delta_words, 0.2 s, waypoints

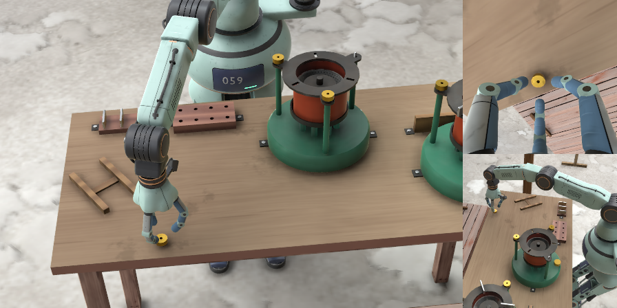R -218 1239 1177, 0 100 1, 61 1 -79, 44, tips 0 -30 146, 26 15 146, -26 15 146. Base. Camera 1289, -3 66 75, 100 5 0

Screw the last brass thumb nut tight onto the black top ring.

R right 1 up 1 away 1 tipaway 0 close 1t500500500i500500500m500500500 B500500500
